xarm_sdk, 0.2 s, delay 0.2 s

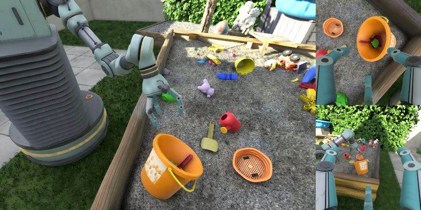R 450 -62 729, 56 83 -7, 76 -54 -37, 142, tips 0 -82 147, 71 41 147, -71 41 147. L 624 419 521, 38 13 -92, 44 -90 5, 100, tips 0 58 147, 50 -29 147, -50 -29 147. Camera 986 195 900, -69 38 -62, 49 87 -2
right.set_servo_cartesian([449.5, -62.2, 729.4, -101.0, -68.1, -23.8])
right.set_gripper_position(850)
right.move_thumb(0.0, -81.8, 146.7)
right.move_index(70.7, 40.8, 146.7)
right.move_middle(-70.7, 40.8, 146.7)
left.set_servo_cartesian([623.9, 418.7, 521.3, 176.7, -23.2, 27.2])
left.set_gripper_position(597)
left.move_thumb(0.0, 58.1, 146.5)
left.move_index(50.1, -28.8, 146.8)
left.move_middle(-50.0, -29.3, 146.6)

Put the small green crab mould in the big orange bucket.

finish()
